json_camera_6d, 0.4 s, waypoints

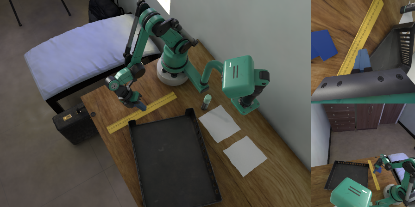R -50 16 985, 56 47 68, 79 -7 -61, 0. Camera 938, 0 -43 -91
{"arm": {"position": [-0.050, 0.016, 0.985], "rotation": [0.242, -0.878, 0.413, 0.793, -0.066, -0.605], "gripper": 0.000}}

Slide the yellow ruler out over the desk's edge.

{"arm": {"position": [-0.050, 0.023, 0.995], "rotation": [0.244, -0.878, 0.412, 0.794, -0.064, -0.605], "gripper": 0.000}}
